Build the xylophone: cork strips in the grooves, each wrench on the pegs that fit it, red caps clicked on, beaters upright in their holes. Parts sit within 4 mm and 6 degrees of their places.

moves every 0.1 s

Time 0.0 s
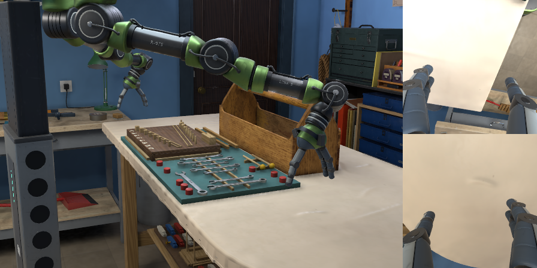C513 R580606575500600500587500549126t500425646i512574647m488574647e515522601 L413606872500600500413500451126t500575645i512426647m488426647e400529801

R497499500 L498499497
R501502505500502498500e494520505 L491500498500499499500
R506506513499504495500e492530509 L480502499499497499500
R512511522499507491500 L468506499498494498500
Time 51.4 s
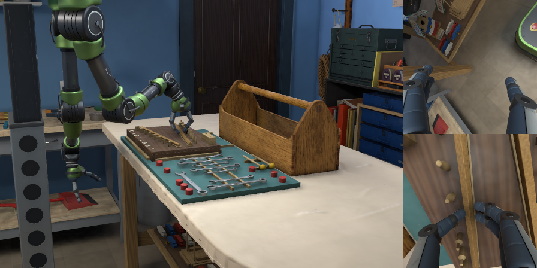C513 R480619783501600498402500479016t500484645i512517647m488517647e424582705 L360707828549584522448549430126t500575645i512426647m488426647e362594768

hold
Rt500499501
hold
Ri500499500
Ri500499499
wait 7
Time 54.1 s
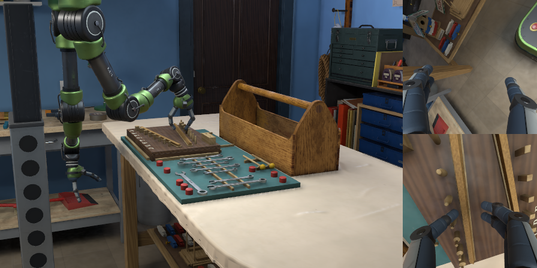C513 R479615781487599497403486479040t500471646i512528646m488527647e427580707 L360707828549584522448549430126t500575645i512426647m488426647e362594768

R499505499
R499507499
R498507498
R496506497
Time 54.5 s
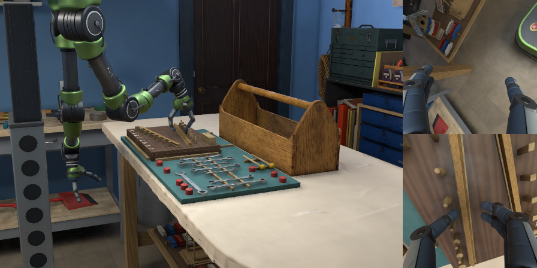C513 R479617781487599497403486479040t500471646i512528646m488527647e427580706 L360707828549584522448549430126t500575645i512426647m488426647e362594768

R493503497
R492501497
R491500497
R490500497
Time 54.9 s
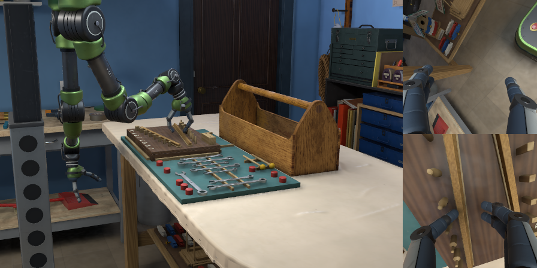C513 R477618780487599497403487479040t500470646i512528646m488527647e426581705 L360707828549584522448549430126t500575645i512426647m488426647e362594768

R490500497
R490500497
R490501496
R489503496t500503499
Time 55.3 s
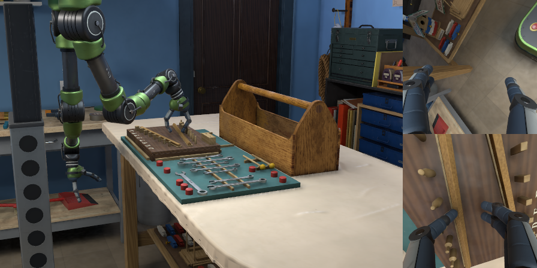C513 R475618780487599497403487479042t500468646i512528646m488527647e424582704 L360707828549584522448549430126t500575645i512426647m488426647e362594768

R489504496
R489505496t500504499
R489506496t500503500
R490507496t500502501
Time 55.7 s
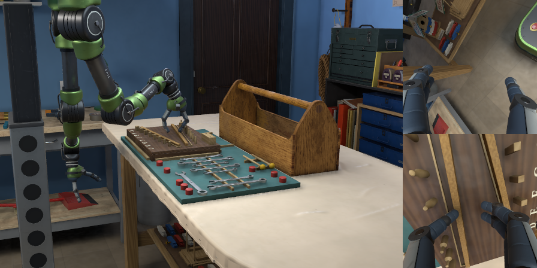C513 R472618779488599498403488479039t500472644i512528646m488527647e423583703 L360707828549584522448549430126t500575645i512426647m488426647e362594768

R490507496
R489508496
R490507496t500503501i500496500m500495499
R495500497499500501500t500499500i500495500
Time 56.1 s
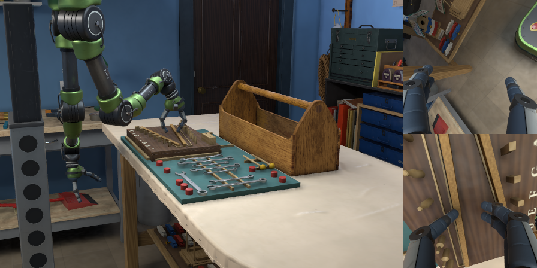C513 R470618779489599498403489479039t500471645i512528646m488527647e422584702 L360707828549584522448549430126t500575645i512426647m488426647e362594768

R502492498500500500500
R506487499500500498500t500501500i500500499m500499500
R510483500501500496500t500507499i500497499m500496499
R508485500501500496500t500512497i500493498m500492498
